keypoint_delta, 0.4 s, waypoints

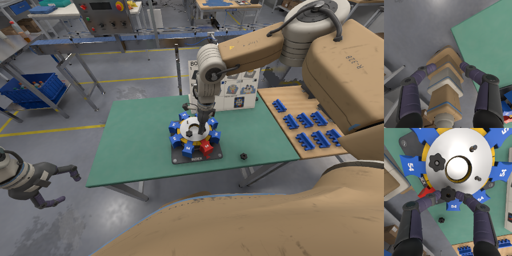R 50 481 339, 0 100 0, 26 0 97, 25, tips 0 -21 145, 0 21 146. L -411 466 84, 0 100 0, 29 0 96, 47, tips 0 32 146, 0 -32 146. Base. Head -17 54. Camera 618, 0 81 58, 100 0 0

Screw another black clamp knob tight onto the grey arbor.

R499511499506500515495499488t500522490i500468484 L500500500501500504499500496t500500500 E501500
